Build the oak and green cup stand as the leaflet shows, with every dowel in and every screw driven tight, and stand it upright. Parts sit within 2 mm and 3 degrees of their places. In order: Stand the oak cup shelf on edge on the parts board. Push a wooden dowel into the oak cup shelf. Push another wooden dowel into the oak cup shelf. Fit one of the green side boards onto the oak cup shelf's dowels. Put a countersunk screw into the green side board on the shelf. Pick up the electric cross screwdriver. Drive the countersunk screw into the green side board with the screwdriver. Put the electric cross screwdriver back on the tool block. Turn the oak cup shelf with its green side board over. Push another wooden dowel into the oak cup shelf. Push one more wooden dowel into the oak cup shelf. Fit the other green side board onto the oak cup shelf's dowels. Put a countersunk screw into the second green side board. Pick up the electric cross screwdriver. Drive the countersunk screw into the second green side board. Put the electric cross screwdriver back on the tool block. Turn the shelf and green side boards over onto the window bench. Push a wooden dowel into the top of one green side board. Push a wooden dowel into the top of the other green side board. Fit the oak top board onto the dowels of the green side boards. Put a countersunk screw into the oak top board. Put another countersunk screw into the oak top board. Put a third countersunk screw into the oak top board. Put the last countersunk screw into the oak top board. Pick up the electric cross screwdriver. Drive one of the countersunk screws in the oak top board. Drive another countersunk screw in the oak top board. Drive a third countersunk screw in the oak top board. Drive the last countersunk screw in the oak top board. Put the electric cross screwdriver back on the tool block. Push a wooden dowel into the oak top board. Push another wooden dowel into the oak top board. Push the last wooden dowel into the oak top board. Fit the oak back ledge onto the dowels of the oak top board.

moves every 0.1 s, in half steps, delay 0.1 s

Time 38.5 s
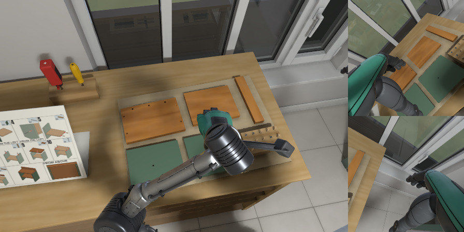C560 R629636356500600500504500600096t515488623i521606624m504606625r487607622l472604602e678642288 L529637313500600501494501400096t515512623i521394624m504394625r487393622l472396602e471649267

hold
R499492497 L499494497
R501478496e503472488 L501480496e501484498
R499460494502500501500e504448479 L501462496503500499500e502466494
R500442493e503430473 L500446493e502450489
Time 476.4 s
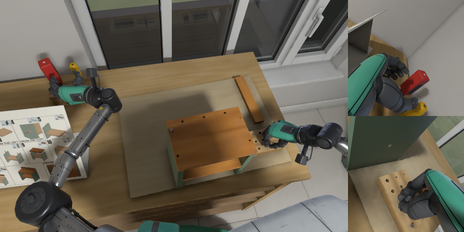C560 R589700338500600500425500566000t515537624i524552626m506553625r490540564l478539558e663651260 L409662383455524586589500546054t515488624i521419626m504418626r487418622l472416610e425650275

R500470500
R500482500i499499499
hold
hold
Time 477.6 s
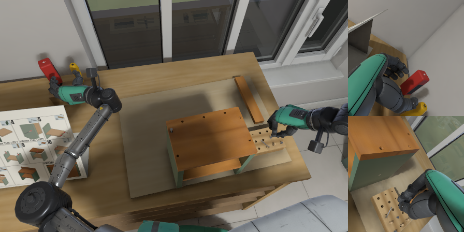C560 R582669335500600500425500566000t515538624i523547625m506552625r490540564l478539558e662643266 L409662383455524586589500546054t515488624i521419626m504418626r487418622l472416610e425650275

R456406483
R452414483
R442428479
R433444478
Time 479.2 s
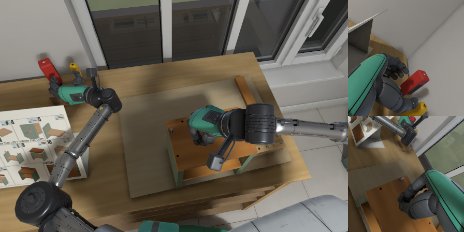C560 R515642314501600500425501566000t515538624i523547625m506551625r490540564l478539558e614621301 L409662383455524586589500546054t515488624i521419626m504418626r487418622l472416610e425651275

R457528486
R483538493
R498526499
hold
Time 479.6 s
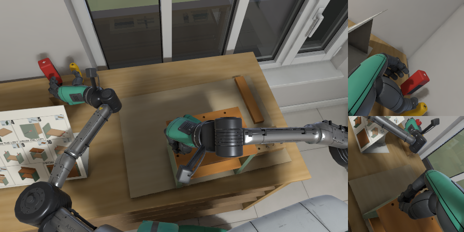C560 R504648311501600500425501566000t515538624i523547625m506551625r490540564l478539558e605622303 L409662383455524586589500546054t515488624i521419626m504418626r487418622l472416610e425651275

hold
hold
R528486509i501504501
R557474518t501500500i501507502m500503500
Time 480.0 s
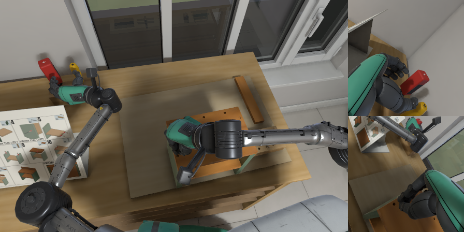C560 R504649311500600500425500566000t515538624i523547625m506551625r490540564l478539558e605622303 L409662383455524586589500546054t515488624i521419626m504418626r487418622l472416610e425651275

R582480528t500496500i501511501m500508500r500500501l500500501
R595492531t500494500i500509500m500511500r500500502e585512479
R602500534t500494500i501513500
R601500533i500508500
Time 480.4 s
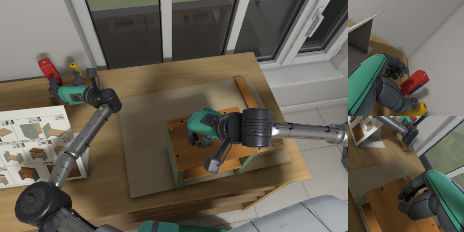C560 R519646316500600500425500566006t515535624i524554626m506558625r490540565l478539559e619624301 L409662383455524586589500546054t515488624i521419626m504418626r487418622l472416610e425650275

R601504533
R600500534
R600500534
R599502531
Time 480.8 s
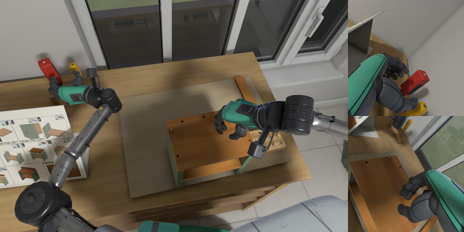C560 R540646323500600500425499566016t515532624i524562626m506562625r490540566l478539559e637630293 L409662383455524586589500546054t515488624i521419626m504418626r487418622l472416610e425650275

R599504531
R596508532
R589518532e549514451
R580530531
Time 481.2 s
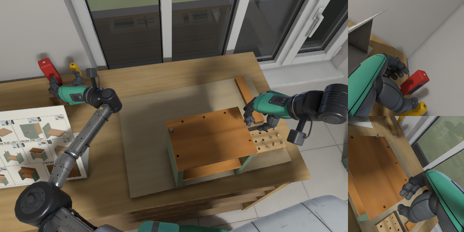C560 R561647330500600500425500566016t515531624i524562626m506562625r490540566l478539559e650634283 L409662383455524586589500546054t515488624i521419626m504418626r487418622l472416610e425650275

R570546529
R561560528
R553574525
R547584524
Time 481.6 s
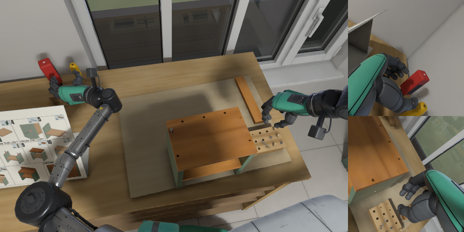C560 R574654336500600500425500566016t515531624i524562626m506562625r490540566l478539559e657639274 L409662383455524586589500546054t515488624i521419626m504418626r487418622l472416610e425650275

R542592523
R541594522
R541594522
R541594522e509518479
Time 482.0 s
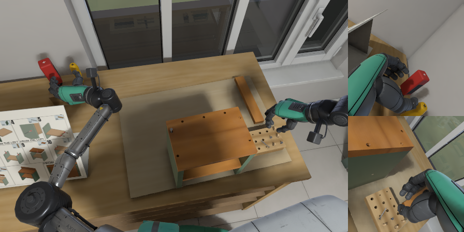C560 R585674342500600500425500566016t515531624i524562626m506562625r490540566l478539559e661645268 L409662383455524586589500546054t515488624i521419626m504418626r487418622l472416610e425650275

R540594524
R536588521
R523556513
R509520504
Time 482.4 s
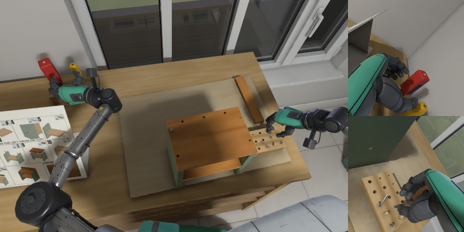C560 R592692346500600500425500566016t515531624i524562626m506562625r490540566l478539559e662650264 L409662383455524586589500546054t515488624i521419626m504418626r487418622l472416610e425651275

hold
hold
hold
hold
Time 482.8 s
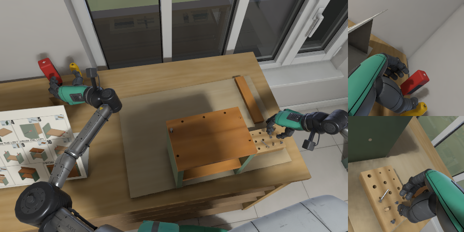C560 R594697347500600500425500566016t515531624i524562626m506562625r490540566l478539559e662650264 L409662383455524586589500546054t515488624i521419626m504418626r487418622l472416610e425651275

R500516500
R500534500
R499538497
R499530497
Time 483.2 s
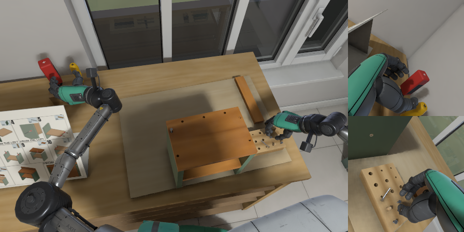C560 R594701348500600500425500567016t515531624i524562626m506562625r490540566l478539559e662651264 L409662383455524586589500546054t515488624i521419626m504418626r487418622l472416610e425651275

R500516500
R500506500
hold
Rt500503500i500497500m500498500
Rt500505500i500495500m500496500
Ri500495500m500496500
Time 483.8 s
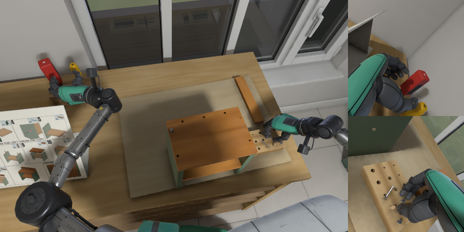C560 R594704347500600500425500566015t515532624i524562626m506562625r490540566l478539559e662653264 L409662383455524586589500546054t515488624i521419626m504418626r487418622l472416610e425651275

Rt500504500i500494500m500495500
Rt500504500i500494500m500495500
Rt500504500i500494500m500495500
Rt500504500i500495499m500495500
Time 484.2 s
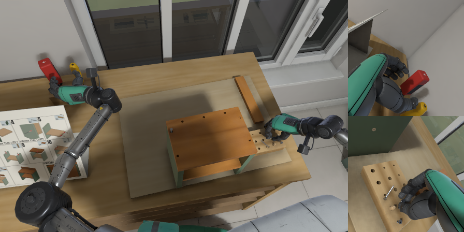C560 R594704347500600500425500566003t515537624i524555626m506556625r490540566l478539559e662653264 L409662383455524586589500546054t515488624i521419626m504418626r487418622l472416610e425651275

Rt500501500i500498499m500500499
Rt500501499m500501499r500500499
R500500500l501500499
R500498500
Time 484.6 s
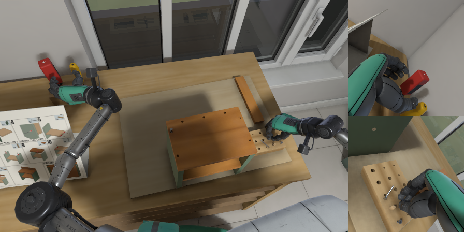C560 R594704347500600500425500566000t515539625i524553625m506555625r490540566l478539559e662653264 L409662383455524586589500546054t515488624i521419626m504418626r487418622l472416610e425651275

Rr500500499
R500496500
R500490500
R500482500
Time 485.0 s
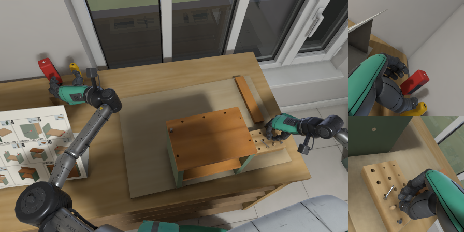C560 R594704347500600500425500566001t515538624i524553625m506555625r490540565l479539558e662653264 L409662383455524586589500546054t515488624i521419626m504418626r487418622l472416610e425651275

R500478500
R500480500m500499500
R500488500
hold
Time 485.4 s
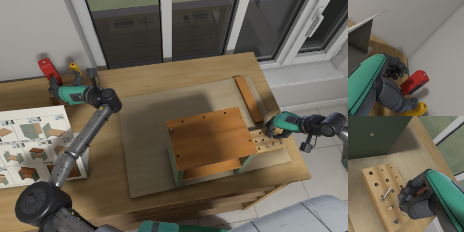C560 R594701347500600500425500566001t515538624i524553625m506555625r490540565l479539558e662652264 L409662383455524586589500546054t515488624i521419626m504418626r487418622l472416610e425651275

hold
R500490500
R498478499
R497470501
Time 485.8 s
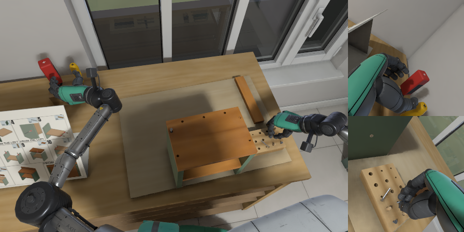C560 R594699348500600500425500566000t515538624i524553625m506555625r490540565l479539558e662651264 L409662383455524586589500546054t515488624i521419626m504418626r487418622l472416610e425651275

R499466502
R497454501
R491440496
R472428489e497474515
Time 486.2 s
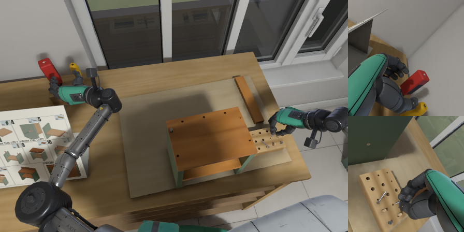C560 R594692348500600500425500567000t515538624i524553625m506555625r490540565l479539558e662650264 L409662383455524586589500546054t515488624i521419626m504418626r487418622l472416610e425651275

R453418481
R439416477
R434416473
R433414475
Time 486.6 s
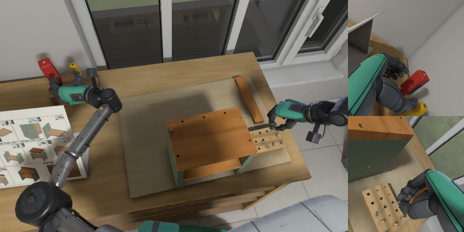C560 R585676344500600500425500566000t515538624i524553625m506555625r490540565l479539558e661645268 L409662383455524586589500546054t515488624i521419626m504418626r487418622l472416610e425651275

R433414475
R434414473
R434416473
R434416473
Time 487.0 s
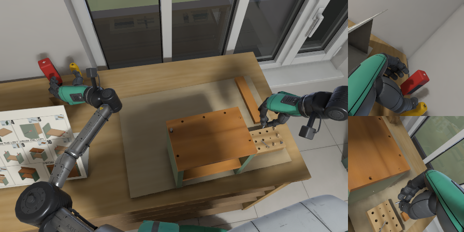C560 R571658338500600500425500566000t515538624i524553625m506555625r490540565l479539558e655640277 L409662383455524586589500546054t515488624i521419626m504418626r487418622l472416610e425651275

R431416474e457450544
R429422473e450450544
R428434472e448454540
R423452468
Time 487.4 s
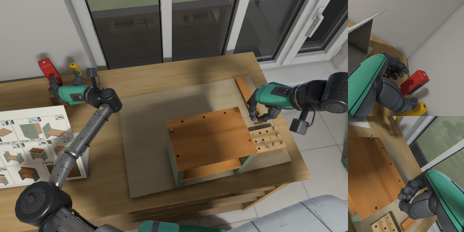C560 R559643333500600500425500567000t515538624i524553625m506555625r490540565l479539558e646630287 L409662383455524586589500546054t515488624i521419626m504418626r487418622l472416610e425650275

R418468468
R413488465
R409502464
R404514461
